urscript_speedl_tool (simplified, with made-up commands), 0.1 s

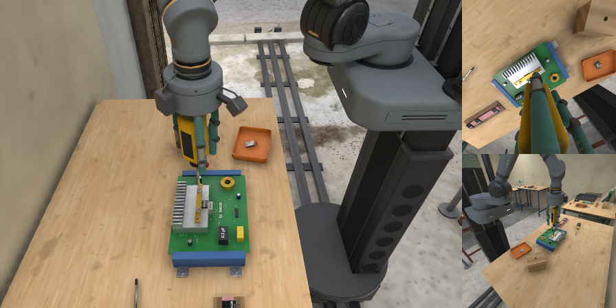R -66 483 506, -1 100 1, -19 -1 98, 51. Base. Camera 657, 0 69 73, 100 0 0

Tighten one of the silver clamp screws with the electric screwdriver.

speedl(in_tool([-0.001, 0.001, -0.024, 0.01, 0.02, -0.18]), a=5)
rq_move(170)
set_base([0.000, 0.000, 0.00])
